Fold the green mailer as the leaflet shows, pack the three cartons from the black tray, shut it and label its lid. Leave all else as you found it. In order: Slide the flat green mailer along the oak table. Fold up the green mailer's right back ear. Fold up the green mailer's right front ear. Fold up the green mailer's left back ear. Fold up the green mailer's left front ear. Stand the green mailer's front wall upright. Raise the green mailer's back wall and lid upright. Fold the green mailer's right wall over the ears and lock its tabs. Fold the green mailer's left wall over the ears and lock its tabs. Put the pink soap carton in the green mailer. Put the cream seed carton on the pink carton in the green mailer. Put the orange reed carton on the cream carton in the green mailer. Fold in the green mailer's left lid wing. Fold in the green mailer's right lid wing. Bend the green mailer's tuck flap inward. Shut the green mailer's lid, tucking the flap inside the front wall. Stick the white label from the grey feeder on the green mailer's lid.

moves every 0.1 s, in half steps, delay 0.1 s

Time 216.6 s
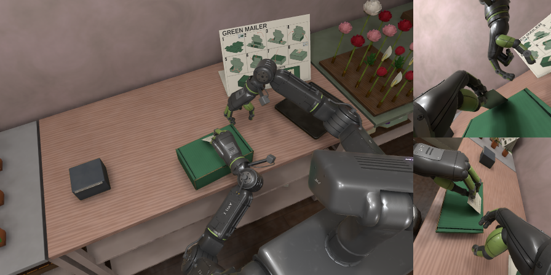C554 R521710423517599500401517498050t515514624i524579625m506579625r490540566l478539560e599684392 L501713401464562569529578445000t515458624i524447625m506445624r490458556l478458551e482732297

L510536475502500502500
L509538479504500502500
L507536483e498508478
L505522490e497502490
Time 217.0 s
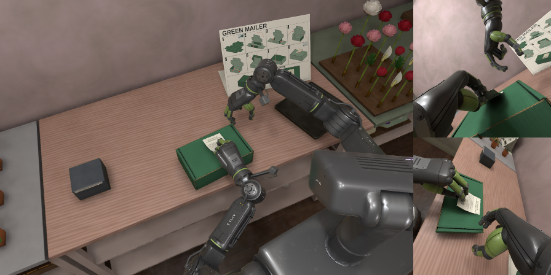C554 R521710423517599500401517498050t515514624i524579625m506579625r490540566l478539560e599684392 L503721398463561570528579446000t515458624i524447625m506445624r490458556l478458551e482735291

hold
hold
hold
hold
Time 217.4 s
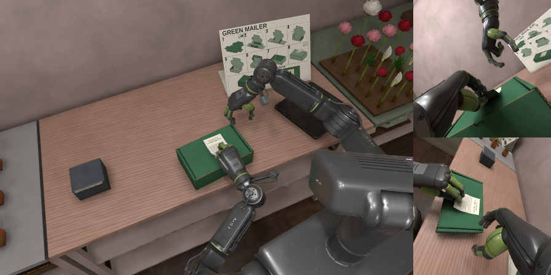C554 R521710423517599500401517498050t515514624i524579625m506579625r490540566l478539560e599684392 L504723397463561570528579446000t515458624i524447625m506445624r490458556l478458551e482735291

L498498496
L496498496
L496498496
hold
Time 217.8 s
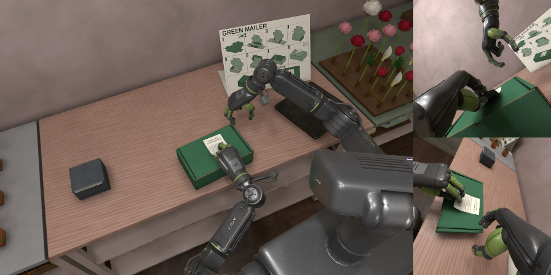C554 R521710423517599500401517498050t515514624i524579625m506579625r490540566l478539560e599684392 L503723397463561570528579446000t515458624i524447625m506445624r490458556l478458551e482735290

hold
L504498500500494500500
L506498500502490502500
L506498500
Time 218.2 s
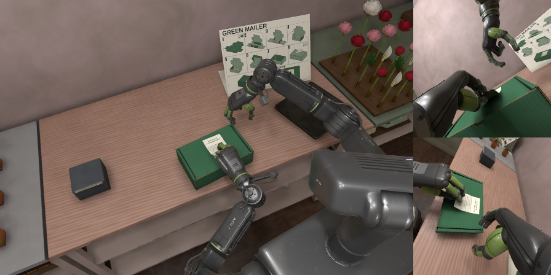C554 R521710423517599500401517498050t515514624i524579625m506579625r490540566l478539560e599684392 L504723397460560569530580448000t515458624i524447625m506445624r490458556l478458551e484735291

L502498498500498500500
hold
hold
R466514480
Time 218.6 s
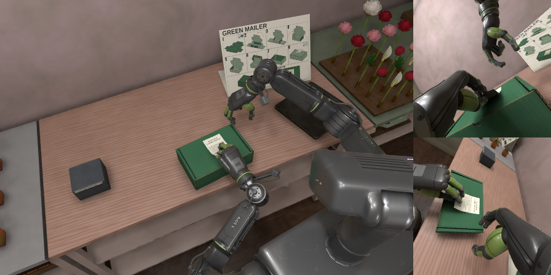C554 R521710423517599500401517498050t515514624i524579625m506579625r490540566l478539560e599684392 L504723397460560569530580448000t515458624i524447625m506445624r490458556l478458551e485735292

R433532465502498498500
R421540460
R429536465
R450536472
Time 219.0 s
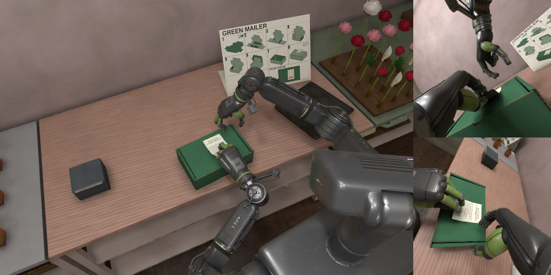C554 R508717417518598500402518497050t515514624i524579625m506579625r490540566l478539560e587687390 L504723397460560569530580448000t515458624i524447625m506445624r490458556l478458551e485735292

R473534482500500502500
R487528491
R496522494e498506498
R498520496
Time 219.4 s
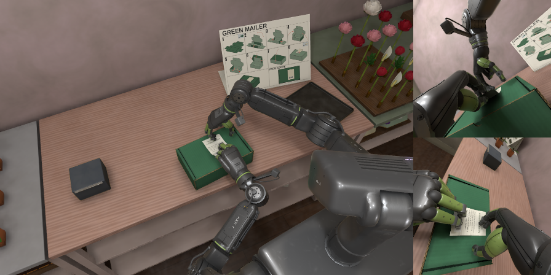C554 R502724414517599500401517497049t515514624i523578625m506579625r490540566l478539560e585689389 L504723397460560569530580448000t515458624i524447625m506446624r490458556l478458551e485735292

R502522498
R504522498i500503501
Ri501505501m500503501
Ri501506501
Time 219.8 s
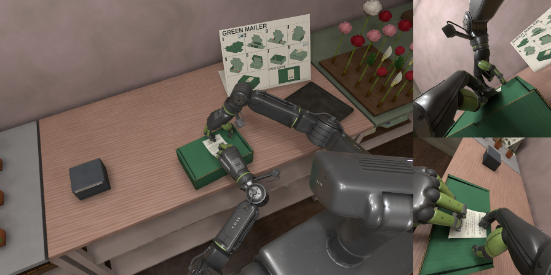C554 R501724414515599501401515497046t515514624i523575625m506577624r490540566l478539560e585690388 L504723397460560569530580448000t515458624i524447625m506446624r490458556l478458551e485735292

Ri501508501m501505502
Lt499494498i499504499m500502499
Ri501509501m501506502 Lt500498500i500501500m500501500
Ri501510501 Lt500501500i500499500m500499500
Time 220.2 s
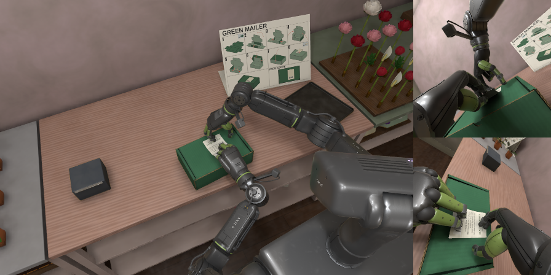C554 R501724414514599501401514497047t515514624i523575625m506577624r490540566l478539560e585690388 L504723397460560569530580448000t515458624i524447625m506446624r490458556l478458551e485735292

Ri501511501m501506502 Lt500503500i500497500m500497500
Ri501511501m501507502 Lt500505500i500494500m500494500
Ri501512501 Lt500511500i500491500m500492501r500500503l500501501
Ri501512501 Lt501512500m500495501r500501504l501502505
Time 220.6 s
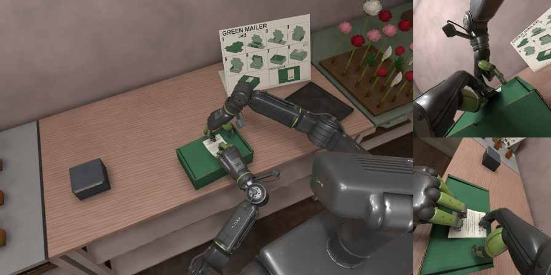C554 R501724414514599501401514497048t515514624i524576625m506578625r490540566l478539560e585690388 L504723397460560569530580448005t514462624i524443625m506442624r490458556l478458551e485735292

Ri501513501m500507502 Lt501511500m500497501r500502507l500501504
Lr500500504l500501503
Ri501514501m500508503 Lt501505499r500499503l500500502
Ri501514501 Lt500503500r500500502
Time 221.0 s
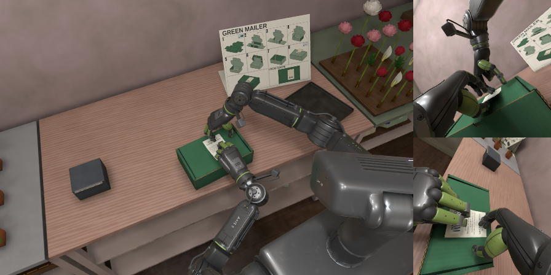C554 R502724414514599501401514497048t515514624i524577625m506578625r490540566l478539560e585690388 L504723397459560569530580448020t515472624i524437625m506437625r490459562l478460556e485735292

Ri501515501 Lr500500502l501500502
Lt500501500
Ri502515500m500508502 Lr500500501l500500502
L498500498t500497500r500501501
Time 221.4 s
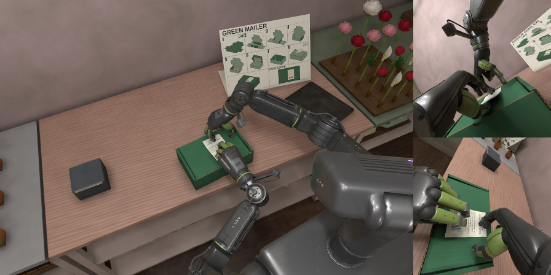C554 R502724414514599501401514497050t515514624i523579626m506579626r490540566l478539560e586690388 L504723397460560569530580448022t515474624i524437625m506437625r490459565l478460558e485735292

L501498490498500498500t500496501l500500501
L507496479496502498500r500501501
L508496473496504498500
Ri502512499 L508498473498504498500l501501501
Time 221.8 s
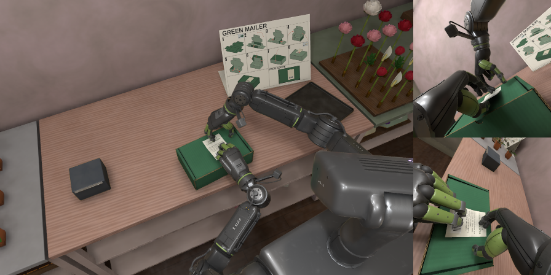C554 R502724414514599501401514497051t515514624i524580626m506580626r490540566l478539560e586690388 L506722393461562568530578446019t515470625i524437625m506437625r490460566l478460559e485736290

L508498473496504496500
Ri502511499 L502494474494506496500
Rm501507501 L470492480490514495500e453490481
Ri501508500 L437488487485522493500e412476474
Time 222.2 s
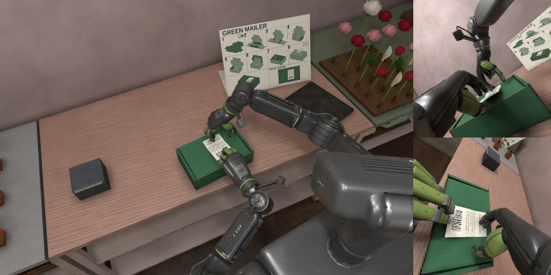C554 R502724414514599501401514497052t515514624i524583625m506579625r490540566l478539560e586690388 L507722388466565567529576441018t515470625i524437625m506437625r490460566l479461560e481736285

L419484490483526493500e395462470
Ri501507501 L421486490485526493500e399452469
Ri501506501 L451500494492516495500
L484518497
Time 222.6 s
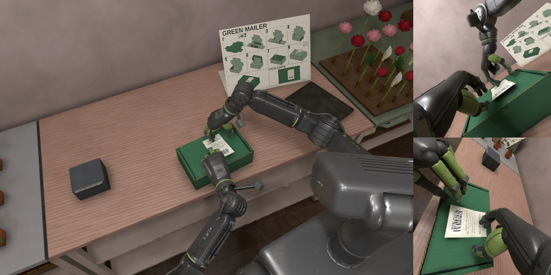C554 R501724414514599501401514497051t515514624i524581625m507580625r490540566l478539560e586690388 L491720386481574565520567429018t515470625i524437625m506437625r490460566l479461560e461728279

Ri501507501 L498526500
Ri501507501 L502524502
Ri501506501 L500516500
hold
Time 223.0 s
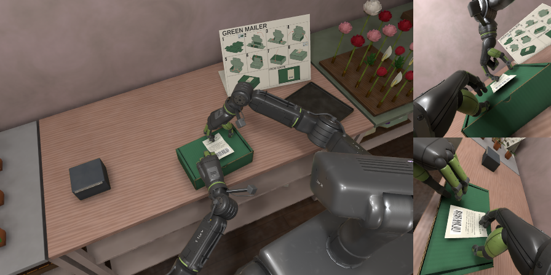C554 R501724414514599501401514497052t515514624i524581626m507581625r490540566l478539560e585690388 L491724385482574565520567429015t515467624i524437625m506437625r490460566l479461560e462729277

Ri501505500
hold
Ri501505500m500505501 Lt500504501
R507520491i501504501 Lt500505501
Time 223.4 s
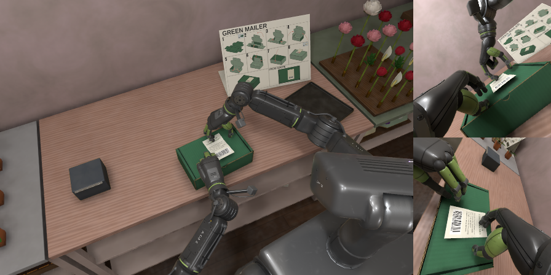C554 R501724414514599501401514497052t515514624i524581625m507581625r490540566l478539560e585690388 L491724385482574565520567429015t515467624i524437625m506437625r490460566l479461560e462729277

R511516485m500504502 Lt499506501
R514516477
R518516471i502502500 Lt499507501
R522516468i502500500m500501501
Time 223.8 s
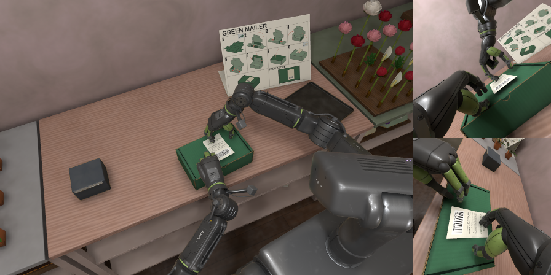C554 R503724410514599501401514498054t515514624i524584626m506583626r490540566l478539560e588691389 L491724386482574565520567429016t515467624i524437625m506437625r490460566l479461560e462729277

R522516466i501498500m501500501 Lt499507501
R522516466i501497500
R522516466i501496500m501499500 Lt499508501
R524516466i501496499m501499500
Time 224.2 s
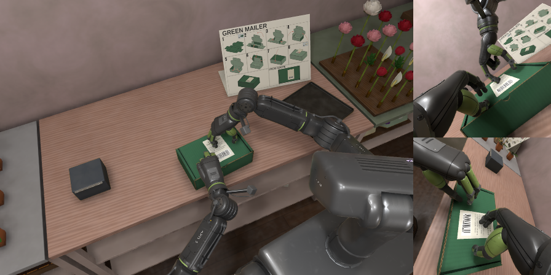C554 R506724405514599501401514498053t515514624i524583626m506582626r490540566l478539560e593694388 L491724386482574565520567429016t516468624i524437625m506437625r490460566l479461560e462729277

R524514466m501499500 Lt498508502
R522514468i500497500 Lt498508502
R520512470498498494500m501500501
R518512475 Lt498509502
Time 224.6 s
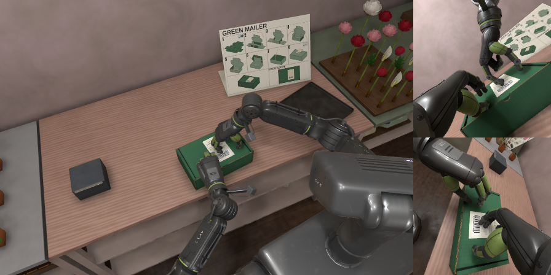C554 R509725399515599501401515498050t515514624i524579625m506579625r490540566l478539560e597696388 L491724386482574565520567429016t516468624i524437625m506437625r490460566l479461560e462729277

R515512481
R509514487i500501500
R508516493 Lt498510502
Ri500502500
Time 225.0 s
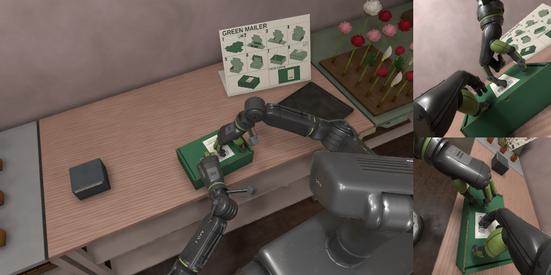C554 R510725396515599501401515497048t515514624i524577625m506578625r490540566l478539560e598696388 L491724386482574565520567429017t515469624i524437625m506437625r490460566l479461560e462729277

Rm500503501
Ri501503501
L500506500
R506512496m501503502 L500502500t498511501
R506498496i501503501 L500488500
R508480495t500494500i501509500m501509501 L498470500t498517501i500494500m501494500
R518466501t500483500i500520499m501522500 L490460495t499527499i500482500m501482500
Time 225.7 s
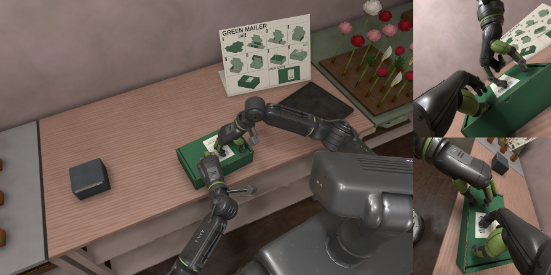C554 R511724396516599500401516497051t515514624i524580626m507581626r490540566l478539560e598695388 L491722386482574564520567429024t514476625i524437625m506437625r490460566l479461560e462728279

R537460509i500516499m500517499 L479458488t501516499i500480500m500479500
R563466517m499509499 L461464483t502506499e459470489
R586472526i500501500m499500499 L444468478
R595474531 L436468477t501497500
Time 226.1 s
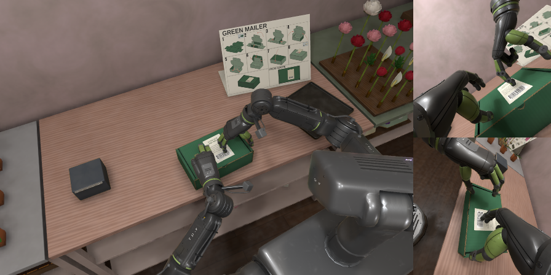C554 R521717399517599501402517497085t515498624i524597625m507598626r490540566l478539560e608692389 L484714383481574564520567429062t515493624i524417625m506416625r490460566l479461560e454723276

R595474533t500499500 L436470477t500498500
R593474531e576476494 L438470476
R595474531 L436470475
R595474531 L436470475
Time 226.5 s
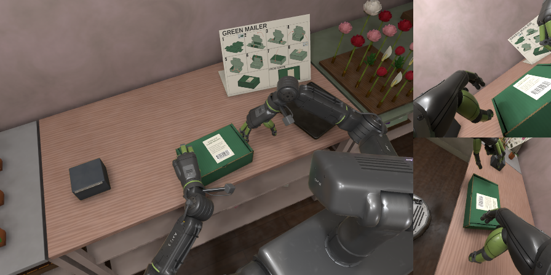C554 R542712407517599501402517497085t515497624i524597625m506597625r490540566l478539560e625688387 L470708379482574565520567429060t515491624i524416625m506415625r490460566l479461560e444714267

R588476530 L440472476
R555486518 L465482485
R518494505
L498498498
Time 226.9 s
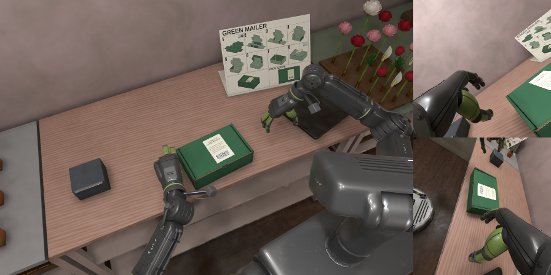C554 R557708412517599501402517496085t515497624i524597625m506597625r490540566l478539560e634686385 L460703375482574565520567429060t515491624i524416625m506415625r490460566l479461560e439708261

hold
L500498498
hold
R500498496 L504500498
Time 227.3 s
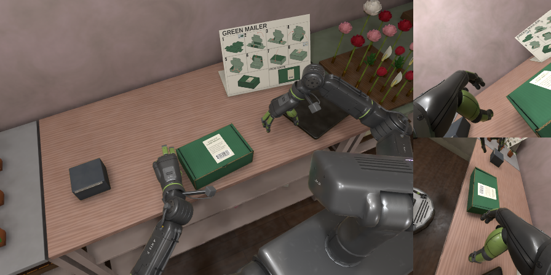C554 R557708412518598501402518496085t515497624i524597625m506597625r490540566l478539560e634686385 L460703375482574565520567429060t515491624i524416625m506415625r490460566l479461560e439707261

hold
L502500498
hold
hold
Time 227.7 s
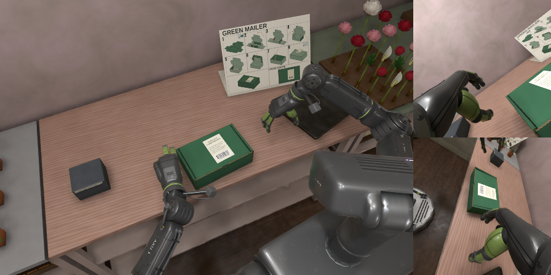C554 R557708411518598501402518496085t515497624i524597625m506597625r490540566l478539560e634686385 L460704375481574564520567429060t515491624i524416625m506415625r490460566l479461560e439708261

hold
hold
hold
hold
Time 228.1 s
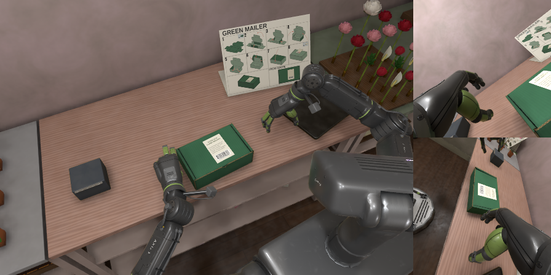C554 R557708411518598501402518496085t515497624i524597625m506597625r490540566l478539560e634686385 L460704375482574565520567429060t515491624i524416625m506415625r490460566l479461560e439708261

hold
hold
hold
hold
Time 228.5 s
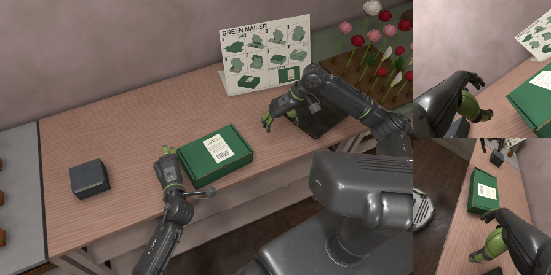C554 R557708411518598501402518496085t515497624i524597625m506597625r490540566l478539560e634686385 L460704375482574565520567429060t515491624i524416625m506415625r490460566l479461560e439708261

done
